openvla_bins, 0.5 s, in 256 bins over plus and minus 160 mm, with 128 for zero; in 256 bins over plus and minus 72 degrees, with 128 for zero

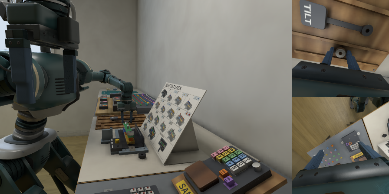R -157 -11 306, -1 99 15, 9 -14 99, 110. L -116 150 1107, -1 99 15, 98 -3 22, 40. Base. Camera 332, 1 -99 -15

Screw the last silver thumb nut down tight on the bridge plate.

128 128 128 128 128 128 255 128 128 128 128 128 127 0 128 128 128
